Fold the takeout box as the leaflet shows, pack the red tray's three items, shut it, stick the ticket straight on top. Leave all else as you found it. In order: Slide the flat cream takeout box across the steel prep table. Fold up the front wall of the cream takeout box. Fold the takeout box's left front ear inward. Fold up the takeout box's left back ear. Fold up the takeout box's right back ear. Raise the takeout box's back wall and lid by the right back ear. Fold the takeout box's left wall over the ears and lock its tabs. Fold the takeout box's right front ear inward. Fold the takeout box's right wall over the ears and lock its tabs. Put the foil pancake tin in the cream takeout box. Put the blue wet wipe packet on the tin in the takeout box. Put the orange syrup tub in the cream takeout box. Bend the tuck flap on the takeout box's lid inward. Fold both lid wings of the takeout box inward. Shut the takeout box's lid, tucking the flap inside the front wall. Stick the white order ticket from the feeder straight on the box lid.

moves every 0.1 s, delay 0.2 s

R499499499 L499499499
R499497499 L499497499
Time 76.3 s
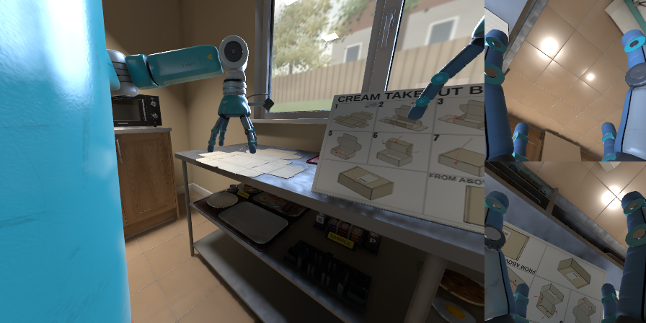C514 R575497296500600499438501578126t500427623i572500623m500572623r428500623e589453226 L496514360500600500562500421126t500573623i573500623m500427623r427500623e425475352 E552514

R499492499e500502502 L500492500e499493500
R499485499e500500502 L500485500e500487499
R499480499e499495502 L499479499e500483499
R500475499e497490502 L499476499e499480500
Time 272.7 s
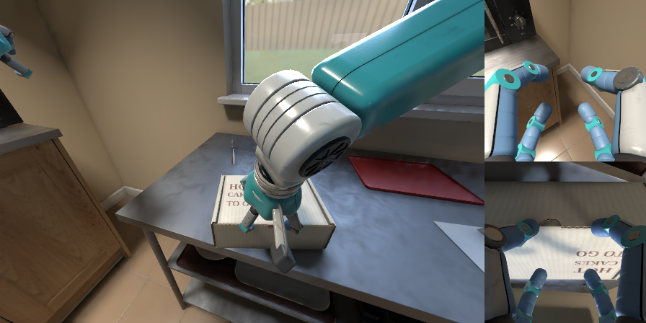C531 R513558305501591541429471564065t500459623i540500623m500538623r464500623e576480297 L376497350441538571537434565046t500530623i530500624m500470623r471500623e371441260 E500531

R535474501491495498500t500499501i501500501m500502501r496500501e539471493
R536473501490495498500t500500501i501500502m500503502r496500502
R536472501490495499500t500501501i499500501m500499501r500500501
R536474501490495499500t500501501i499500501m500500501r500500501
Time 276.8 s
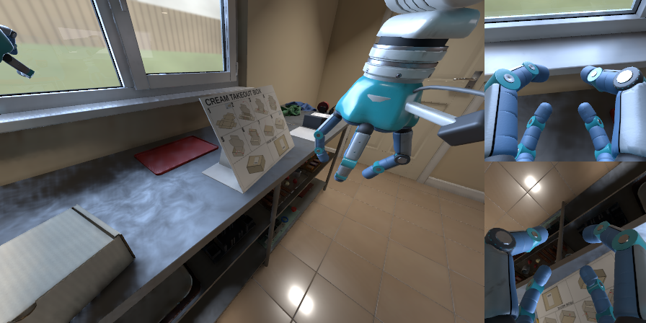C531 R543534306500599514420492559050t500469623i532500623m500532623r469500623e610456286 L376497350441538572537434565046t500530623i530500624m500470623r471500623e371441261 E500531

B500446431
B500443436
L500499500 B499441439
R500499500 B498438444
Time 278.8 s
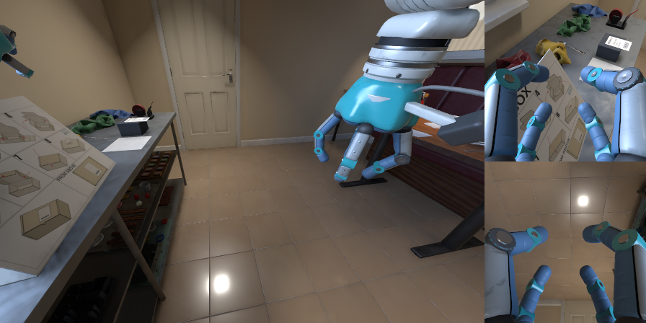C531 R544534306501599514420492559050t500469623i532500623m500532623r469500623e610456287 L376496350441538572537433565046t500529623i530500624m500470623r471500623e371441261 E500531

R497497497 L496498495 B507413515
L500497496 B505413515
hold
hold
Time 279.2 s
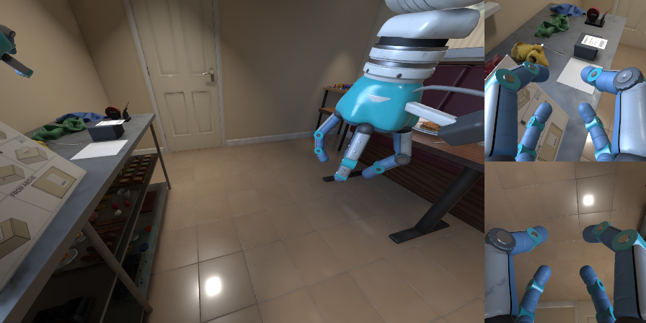C531 R543534306500599513420492559050t500469623i532500623m500532623r469500623e610456286 L376497350441538571537434565046t500529623i530500624m500470623r471500623e371441260 E500531

L502498500
hold
hold
L497501500
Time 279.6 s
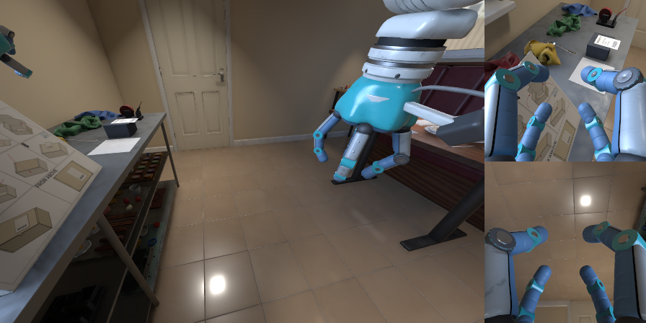C531 R543534306501599514420492559050t500469623i532500623m500532623r469500623e610456287 L376497350441538572537433565046t500529623i530500624m500470623r471500623e371441260 E500531

hold
hold
hold
L502498501 B500500500
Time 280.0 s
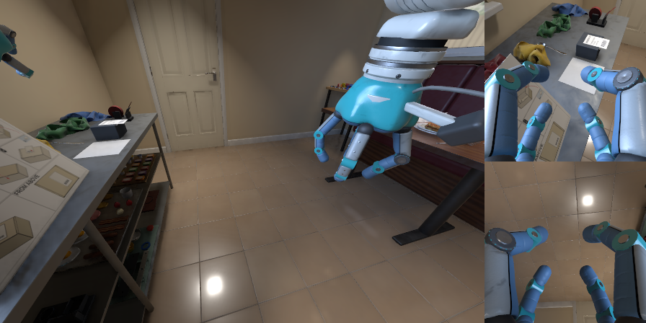C531 R543534306500599513420492559050t500469623i532500623m500532623r469500623e610456286 L376497350441538571537434566046t500529623i530500624m500470623r471500623e371441259 E500531

R501500502 L500500502 B504500502
L500500500500500500500 B510500504
B519500504
B524500506
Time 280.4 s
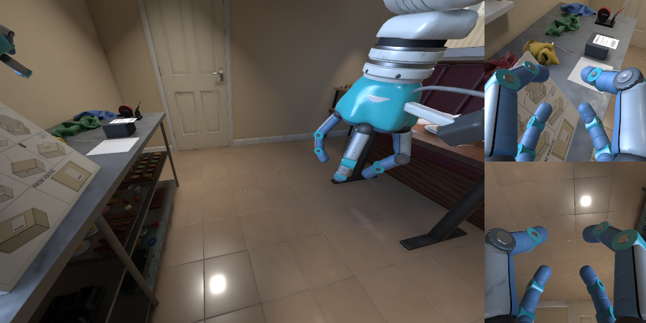C531 R544534306501599513420493560050t500469623i532500623m500532623r469500623e610456285 L376497350442538572537434565046t500529623i530500624m500470623r471500623e371441259 E500531

B529500503
B535500499
B540500496
R500499499 B545499494
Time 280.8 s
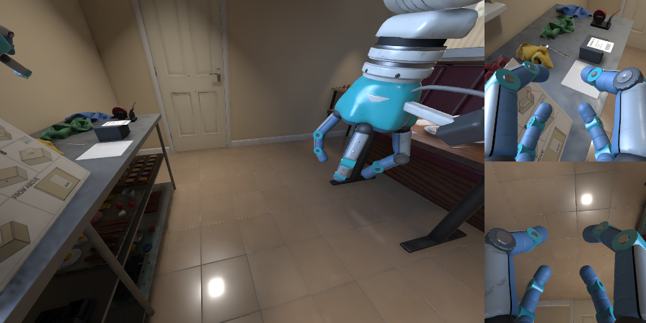C531 R543534306500599513420492559050t500469623i532500623m500532623r469500623e610456286 L376497349441538571536434565046t500529623i530500624m500470623r471500623e371441259 E500531

B550499492
B555499492
B559499492
B562498490
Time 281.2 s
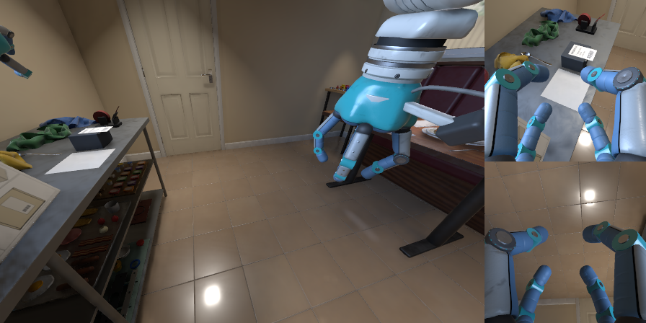C531 R543534306500599514420492559050t500469623i532500623m500532623r469500623e610456287 L376497349441538571537434565046t500529623i530500624m500470623r471500623e371441260 E500531

B565498490
B568497491
B570497490
B571497491
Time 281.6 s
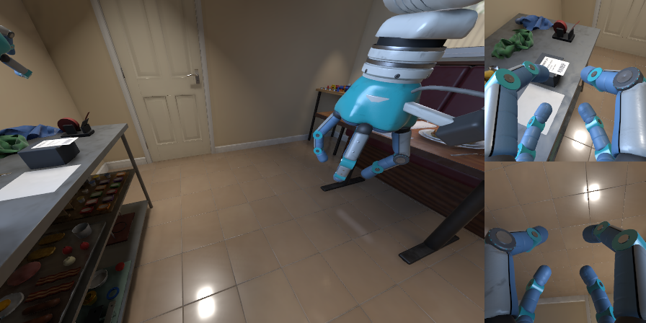C531 R543534306500599514420492559050t500469623i532500623m500532623r469500623e610456286 L376497349441538571537434565046t500529623i530500624m500470623r471500623e371441260 E500531

B572497492
L500498498 B572497492
B571497493
B570496493
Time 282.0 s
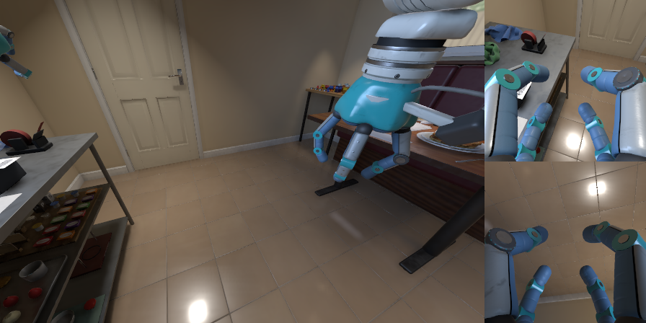C531 R543534306500599513420492559050t500469623i532500623m500532623r469500623e610456286 L376497349441538571536434565046t500529623i530500624m500470623r471500623e371441260 E500531

B568496494
B566496498
B563496499
B559496499
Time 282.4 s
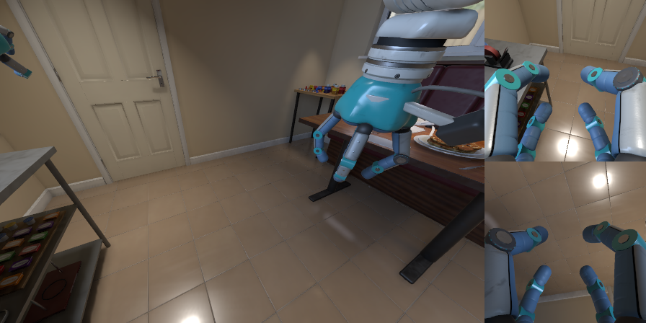C531 R543534306500599513420492559050t500469623i532500623m500532623r469500623e610456286 L376497349441538571537434565046t500529623i530500624m500470623r471500623e371441259 E500531

B554496502
B550496504
B545496506
B539496508
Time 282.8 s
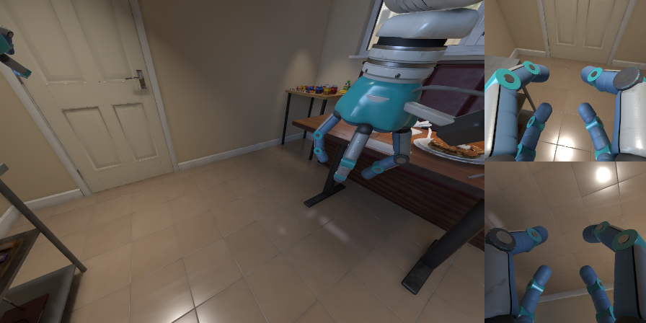C531 R543534306500599513420492559050t500469623i532500623m500532623r469500623e610456286 L376497349441538571536434565046t500529623i530500624m500470623r471500623e371441259 E500531

B533496510
B528496513
B521496515
B514496515
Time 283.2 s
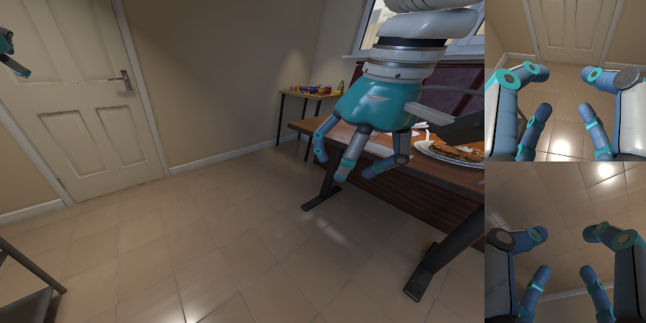C531 R543534306500599513420492559050t500469623i532500623m500532623r469500623e610456286 L376497349441538571536434565046t500529623i530500624m500470623r471500623e371441259 E500531

hold
hold
hold
hold
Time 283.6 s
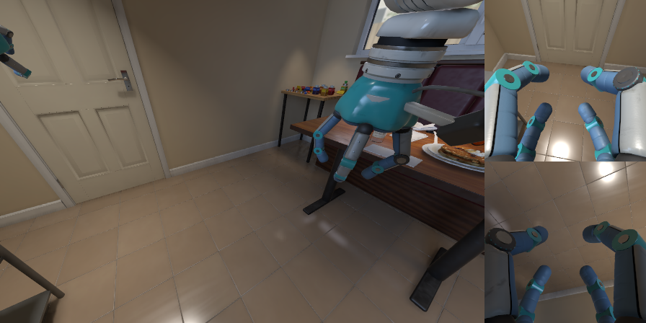C531 R543534306500599513420492559050t500469623i532500623m500532623r469500623e610456286 L376497349441538571536434566046t500529623i530500624m500470623r471500623e371441259 E500531

hold
hold
hold
hold
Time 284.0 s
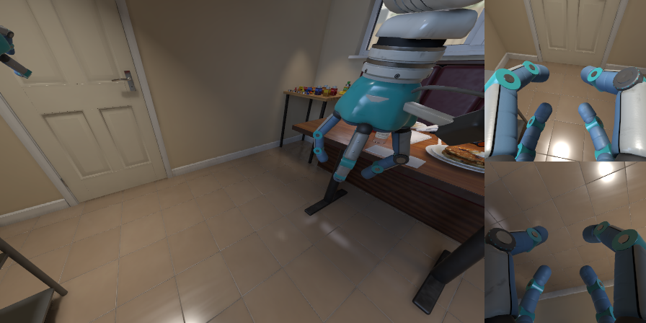C531 R543534306500599513420492559050t500469623i532500623m500532623r469500623e610456286 L376497349441538571537434565046t500529623i530500624m500470623r471500623e371441260 E500531

hold
hold
L497502494500498500500 B500500500
L493505487500495500500i498500499m500502499r501500499
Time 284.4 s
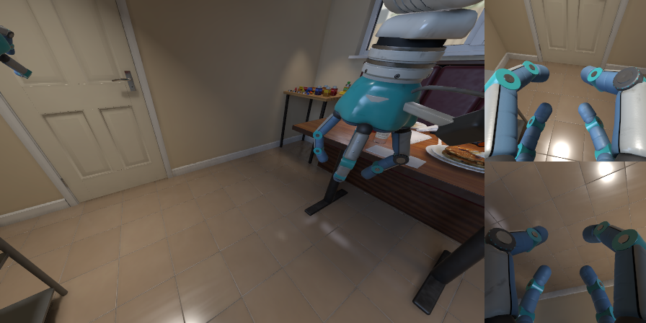C531 R543534306500599513420492559050t500469623i532500623m500532623r469500623e610456286 L376497349441538571536434565046t500529623i530500624m500470623r471500623e371441260 E500531

L487511477500491500500i499500500m500501500r501500500
L481517470500487500500i498500500m500501500
L476523462500483500500t500496499i494500498m500506498r506500498
L473526456500480500500t500499500i499500500m500501500r500500501
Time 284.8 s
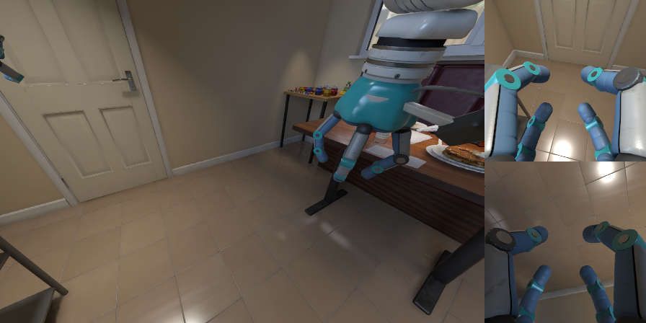C531 R543534306500599514420492559050t500469623i532500623m500532623r469500623e610456287 L372500344436538566531434568045t500529623i529500623m500471623r471500623e370442259 E500531

L471527452500479500500i501500500m500499500r499500500e490517493
L470527452501479500500i501500501m500499501r499500501
L470527453501479500500i501500500m500499500r499500500
L471528453500480500500
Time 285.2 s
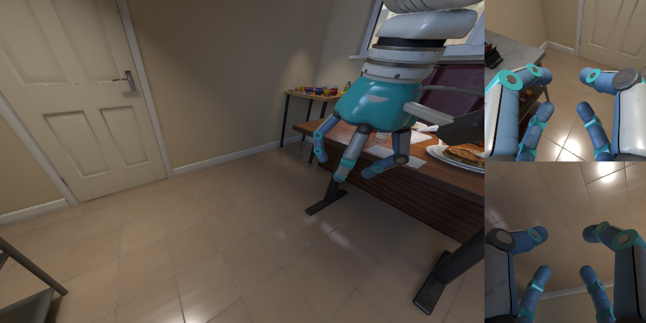C531 R543534306500599513420492559050t500469623i532500623m500532623r469500623e610456286 L360512325420538546511434574041t500528623i527500623m500473623r473500623e366448256 E500531

L470528452500479500500
L469527452500479500500i499500500r501500500
L470527453500479500500t500496499i494500498m500506498r506500498
L470527453500479500500t500501500i500500501m500499500r501500500
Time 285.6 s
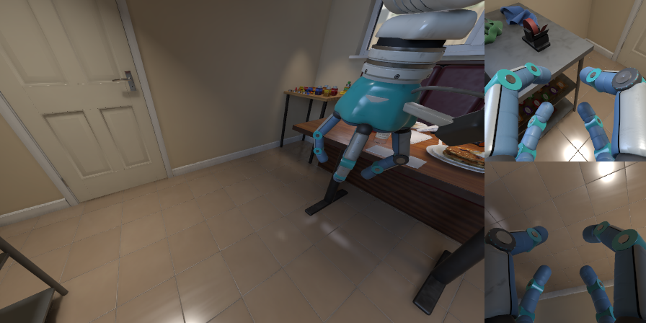C531 R543534306500599513420492559050t500469623i532500623m500532623r469500623e610456286 L346525304409538518486433573042t500528623i528500623m500473623r472500623e363454253 E500531

L470527453500479500500t500497499i496500499m500504499r505500499e497510497
L469527453500480500500t500501501i501500501m500498501r499500501
L469527454500480500500t500497499i495500498m500504499r504500499
L470527454500480500500t500500501i502500501m500498501r497500501e494519491
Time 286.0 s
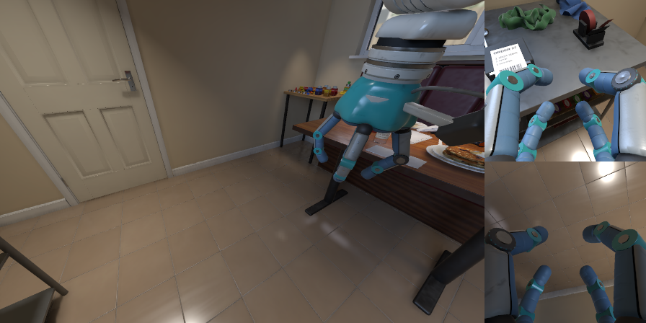C531 R543534306500599513420492559050t500469623i532500623m500532623r469500623e610456286 L333538283408539488464434565039t500527622i525500623m500474622r475500622e360459250 E500531

L474524459500482499500
L478519465500485499500t500501501r497500501
L485513477500490500500
L491508486500494500500i501500500
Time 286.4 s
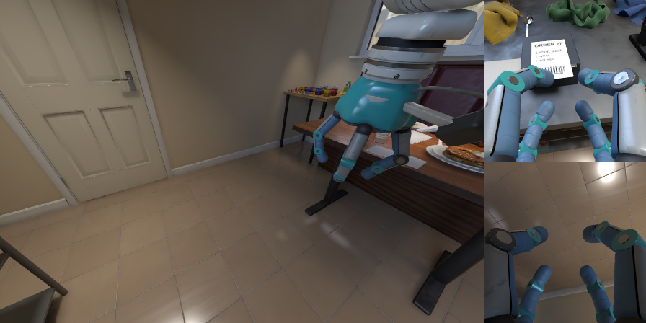C531 R543534306500599514420492559050t500469623i532500623m500532623r469500623e610456286 L320550262416539462446434552038t500526623i525500623m500474623r475500623e358467247 E500531

L496503493501497500500
hold
hold
hold
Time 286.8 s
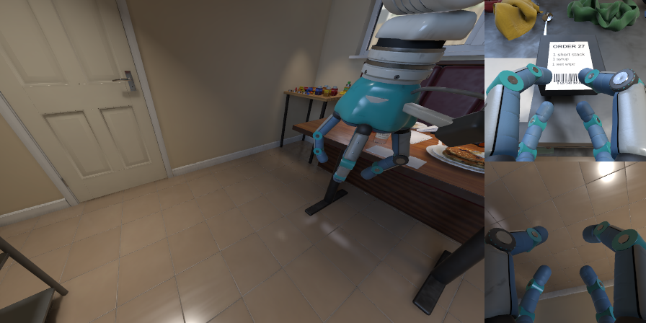C531 R543534306500599513420492559050t500469623i532500623m500532623r469500623e610456286 L315555255421539453440434545040t500526623i526500623m500473623r474500623e358470247 E500531

L500499499
L499500499
L496507498
L492516498500499500500
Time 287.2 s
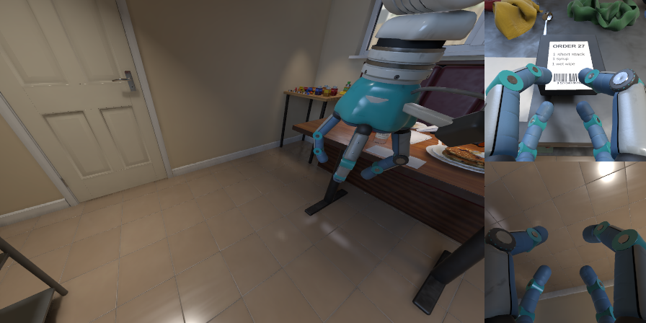C531 R543534306500599513420492559050t500469623i532500623m500532623r469500623e610456286 L315555255421539453440434545040t500526623i527500623m500473623r474500623e358469246 E500531

L489520497
L488519496500499500500t500498500i498500500m500502500r502500500
L487513494t500496499i494500498m500505499r505500498
L487506492t500497500i496500500m500503500r503500500
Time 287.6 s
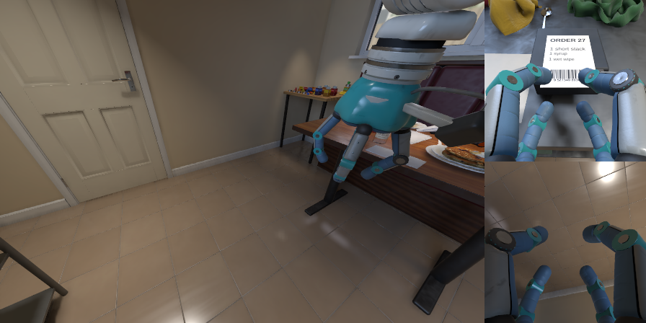C531 R543534306500599513420492559050t500469623i532500623m500532623r469500623e610456286 L312561254421539452440434544040t500526623i527500623m500473623r474500623e359475249 E500531

L487502491t500498499i497500499m500503499r503500499
L487501492t500495498i493500498m500507498r507500498
L492500495t500499500i499500500m500501500r501500500
Lt500497499i495500498m500505498r505500498
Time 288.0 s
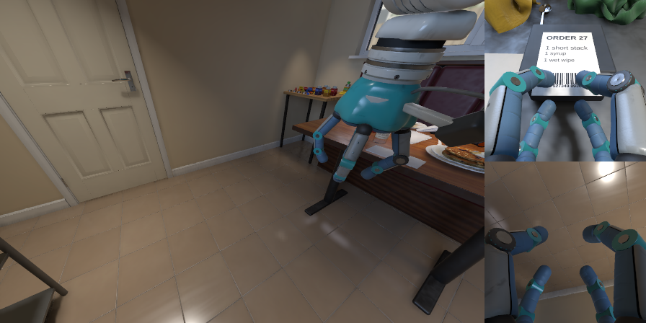C531 R543534306500599514420492559050t500469623i532500623m500532623r469500623e610456286 L306565251422539451440434544033t500523623i523500623m500477623r477500623e359479249 E500531

Lt500503501i503500501m500497501r497500501
Lt500498501i499500501m500501501r501500501
Li499500502m500501502r501500502
Lt500496501
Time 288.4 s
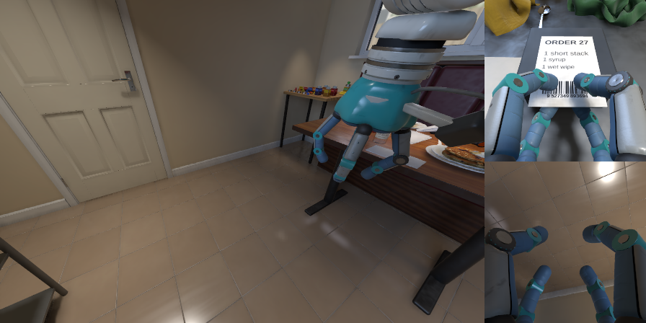C531 R543534306500599514420492559050t500469623i532500623m500532623r469500623e610456286 L304566250422539452440434544027t500521622i519500621m500481621r481500621e359479248 E500531

Lt500495500i496500500m500504500r504500500
Lt500495500i495500500m500505500r505500500
Lt500495500i495500500m500505500r505500500
Lt500495500i495500500m500505500r505500500
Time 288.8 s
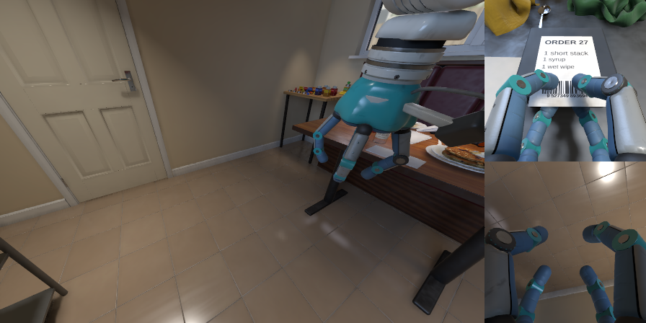C531 R543534306500599514420492559050t500469623i532500623m500532623r469500623e610456286 L304566250422539452440434544023t500518623i518500623m500481623r482500623e359479248 E500531

Lt500495500i495500500m500505500r505500500
Lt500495500i495500500m500505500r505500500
Lt500495500i494500500m500505500r505500500
Lt500495500i494500500m500505500r506500500
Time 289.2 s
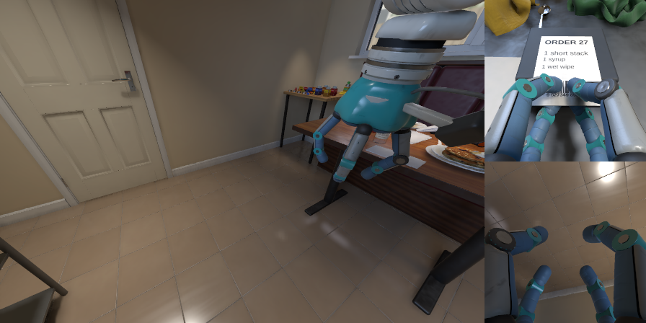C531 R543534306500599514420492559050t500469623i532500623m500532623r469500623e610456286 L304566250422539452440434544011t500511623i512500623m500487623r487500623e359479248 E500531

Lt500498500i494500500m500506500r506500500
Lt500500499i498500499m500504499r502500499
Lt500495497i492500495m500506496r507500496
Lt500492496i490500494m500508495r509500494
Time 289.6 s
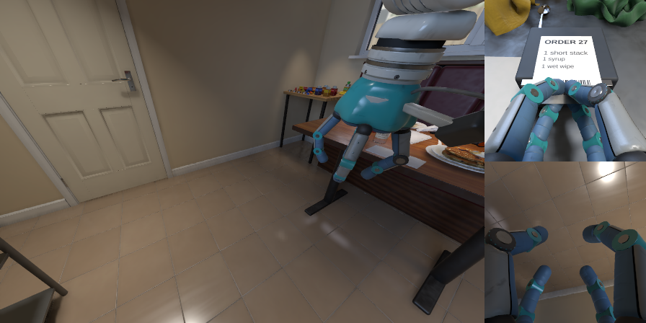C531 R543534306500599513420492559050t500469623i532500623m500532623r469500623e610456286 L305565251422539452440434544004t500508624i508500625m500491624r491500625e359479248 E500531

Lt500494497i492500495m500506496r507500496
hold
hold
hold
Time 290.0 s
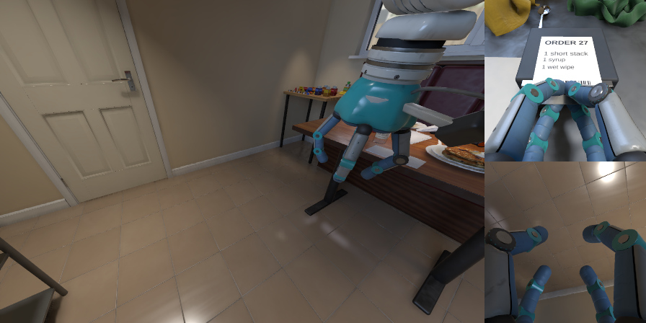C531 R543534306500599514420492559050t500469623i532500623m500532623r469500623e610456286 L304565250422539452440434544002t500507623i508500624m500492623r492500623e359479248 E500531

hold
L500500499
hold
hold
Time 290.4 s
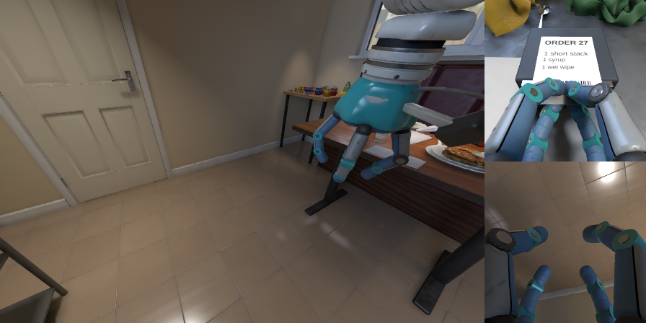C531 R543534306500599514420492559050t500469623i532500623m500532623r469500623e610456286 L304565250422539452440434544002t500507623i508500624m500492623r492500623e359479248 E500531

L501490500i492501496r506501497
L502480500i491501496r507501497
L504475501t500494497i491500495m500507496r508501495
L504473502t500495498i493500497m501506497r506501497
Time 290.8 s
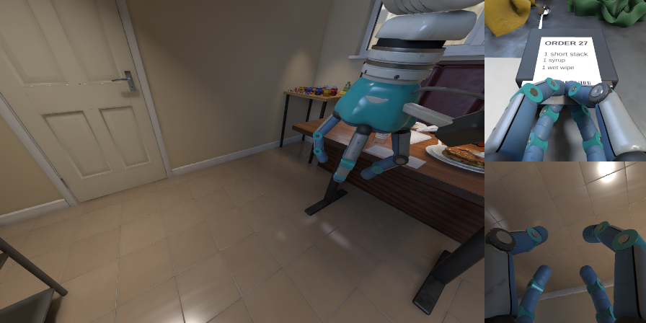C531 R543534306500599513420492559050t500469623i532500623m500532623r469500623e610456286 L304564250422539452440434544002t500507623i508500623m500492623r492500624e359478247 E500531

L505471502r506501497
L507469505r506501497
L512471512500503500500i493500496r506501497
L517476521500507500500t500495497r506501497
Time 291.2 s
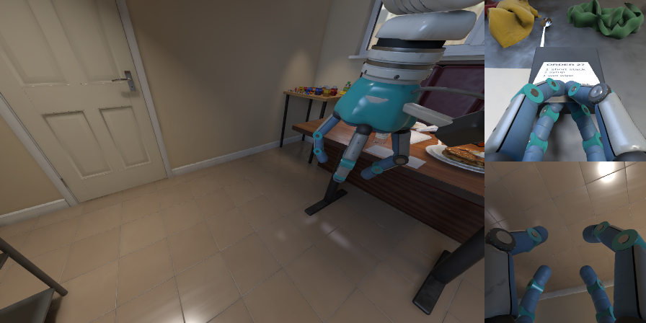C531 R543534306500599513420492559050t500469623i532500623m500532623r469500623e610456286 L306553251422539452440434544001t500507624i507500624m500492623r492500623e357469243 E500531

L523483535499514500500e503489505
L529488546499521500500
L533491553500525500500
L533492553500525500500
